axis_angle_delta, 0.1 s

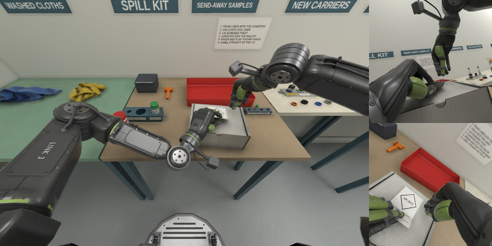R 494 -192 953, -1 10 -99, 100 1 0, 0, tips 14 40 124, 22 49 125, 4 50 125, -12 51 122, -27 53 109. L 446 -132 929, 58 -70 -43, -56 4 -83, 0, tips 16 -41 123, 17 -52 125, 6 -45 62, -10 -43 56, -22 -42 50. Base. Head 0 46. Camera 102 -2 1259, 69 0 -72, 0 -100 0

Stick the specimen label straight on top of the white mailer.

right position: 1.0 2.6 -1.3; rotation: -0.49 -0.69 0.53 0.6; thumb: 0.1 0.3 -0.1; index: -0.1 0.1 0.0; middle: 0.0 0.0 0.0; ring: 0.0 0.0 0.0; little: 0.0 0.0 0.0
left position: -0.1 0.0 0.0; rotation: -0.02 -0.10 1.00 0.4; thumb: 0.0 -0.5 -0.2; index: 0.1 0.7 -0.3; middle: 0.0 0.0 0.0; ring: 0.0 0.0 0.0; little: 0.0 0.0 0.0
base: 0.0 0.0 0.0
head: -0.1 0.0
